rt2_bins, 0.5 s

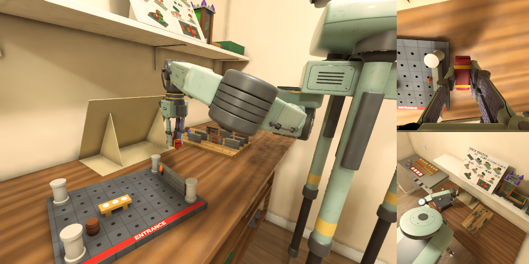R 606 116 128, 0 0 -100, -33 -94 0, 25. Base. Camera 254 662 355, 41 -87 -28, -90 -44 6

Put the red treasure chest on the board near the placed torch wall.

0 133 219 126 128 128 120 255 128 128 128
